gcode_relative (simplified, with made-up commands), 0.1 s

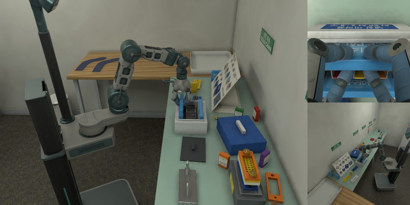R 590 -57 998, 0 0 -100, 96 27 0, 30, tips 0 -25 156, 24 0 156, 0 25 156, -24 0 156. Base. Camera -34 -1209 1789, 31 80 -52, 92 -39 -5

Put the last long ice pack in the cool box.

G91 G1 X-0.7 Y-0.6 Z-5.8 A0.0 B0.0 C0.0 S15.4
